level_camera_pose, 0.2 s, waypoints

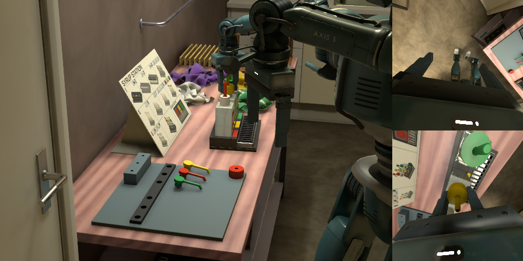R 110 706 2063, 0 100 0, 92 0 40, 42. L 129 446 1077, 0 100 0, -33 0 95, 110. Base. Camera 884, 0 39 92, 100 0 0
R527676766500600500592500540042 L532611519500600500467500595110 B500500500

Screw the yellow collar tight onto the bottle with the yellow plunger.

R528677766500600500600500493032
